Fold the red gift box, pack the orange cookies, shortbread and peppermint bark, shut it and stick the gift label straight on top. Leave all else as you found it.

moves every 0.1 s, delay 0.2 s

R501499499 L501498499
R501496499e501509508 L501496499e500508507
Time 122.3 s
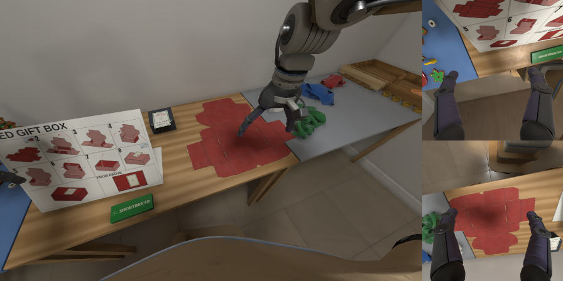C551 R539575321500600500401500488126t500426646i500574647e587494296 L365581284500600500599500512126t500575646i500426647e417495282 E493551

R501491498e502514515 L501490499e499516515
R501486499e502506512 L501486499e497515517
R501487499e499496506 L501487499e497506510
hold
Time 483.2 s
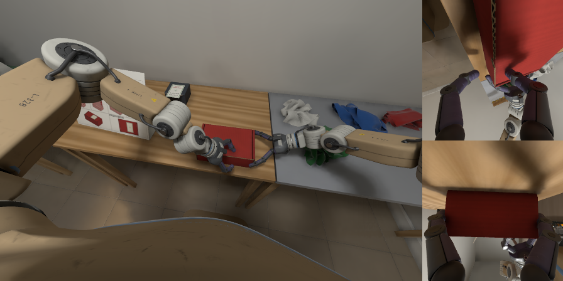C555 R543633333416553514484500401126t500413638i500585639e611558276 L520623316559579519516466593046t500530646i500467646e433538319 E510555

R510498497t500487490i500518488 L458471505496500501500t500496500i500505500
R519494496t500490493i500514491 L442481506492500500500t500496500i500505500
R529486494500501500500t500499499i500502498 L435487507488501500500t500496500i500505500
R528482494t500512510i500486509 L437491506486501501500t500496500i500505500
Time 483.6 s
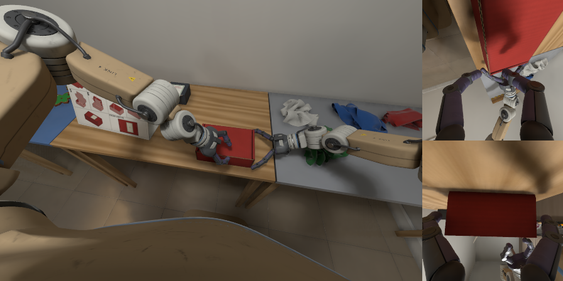C555 R545633332416553514484500401126t500402629i500598632e612558275 L512610317559579517516468593036t500525646i500472646e423527318 E510555

R520482495500500500500t500512510i500486509 L440492506486501501500t500496500i500504500e446494475
R512481497t500512510i500488508 L448493505486501501500t500496500i500504500
R512479497t500512508i500491506 L458494505485501502500t500496500i500504500
R513477497498502500500t500512508i500486509 L472496504488500502500t500496500i500504500
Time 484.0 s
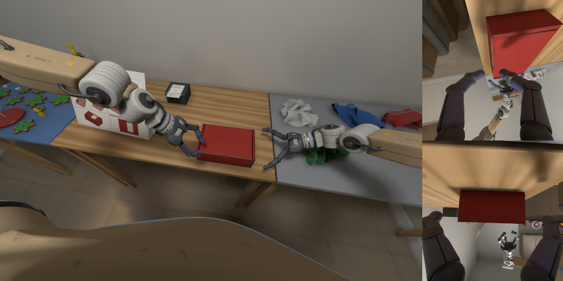C555 R555627331416553515483500402126t500408634i500593635e619553271 L487606319558581503516485597025t500520646i500478646e396524309 E510555

R514475496496505501500t500512507i500486508 L488498501t500496500i500504500
R514472497491513504500t500509504i500487506 Lt500496500i500504500
R513471498485522507500t500508502i500487503e520491475 L499499499t500496500i500504500
R508471501481528510500t500506500i500490501e519495473 Lt500496500i500504500
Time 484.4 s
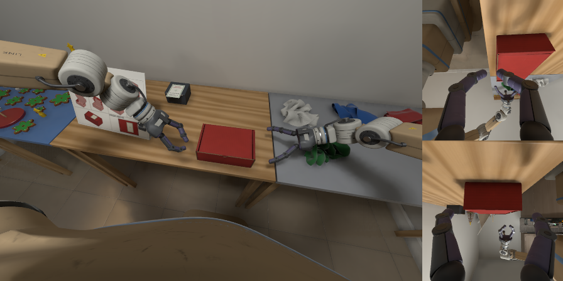C555 R561619330417553516479498402126t500422644i500580644e624547267 L475605321557581490517500599016t500515646i500482646e389523304 E510555

R502470504480530512500t500504500i500487500e516498474 Lt500496500i500504500
R496472508480531514500t500505500i500488500e511500480 Lt500496500i500504500
R492475511480530515500t500510500i500488500 Lt500496500i500505500
R487478514481529518500t500510500i500488500 L500499499t500496500i500499500
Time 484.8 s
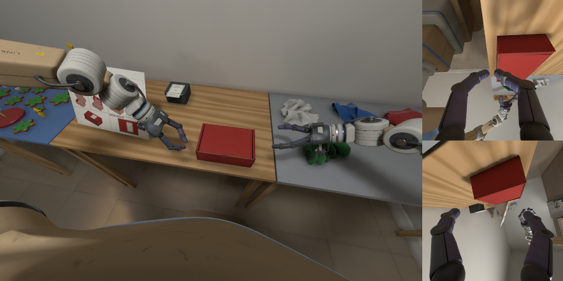C555 R564606331420549534448471419118t500431646i500565647e632543256 L475604321557582490517500599007t500510646i500487646e389523304 E510555

R484483517482529519500t500509500i500488500 Lt500499500i500503499
R481488518483529521500t500507500i500488500 Lt500493497i500513495
R480494518484528523500t500507500i500488500 Lt500487493i500523489
R480499517485527525500t500508500i500488500 Lt500483490i500526485
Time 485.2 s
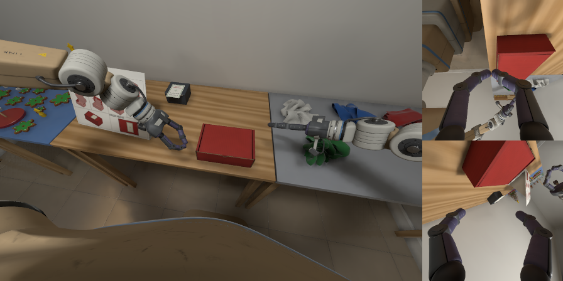C555 R560598338427543554433439458092t500442646i500550647e634546252 L475605321557582490517500599000t500506646i500489646e389523305 E510555

R481502516486526526500t500509500i500488500 Lt500489494i500516492
R484503514487526527500t500509500i500488500 Lt500497498i500505497
R486503512488525528500t500509500i500488500e485527510 Lt500501500i500501500
R487503510490524530500t500509500i500488500e483529509 Li500500499
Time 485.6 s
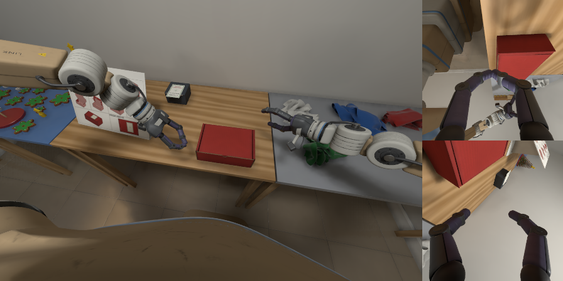C555 R553597346438534571450413498069t500451646i500536647e631554256 L475605321557582490517500599000t500505645i500494645e389523305 E510555

R488502508491522530500t500511500i500488500 Li500501500
R492502505494517524500t500512500i500495500
R496501501498509512500t500512500i500495500 Lt500500501i500500502
Rt500512500 Li500501501
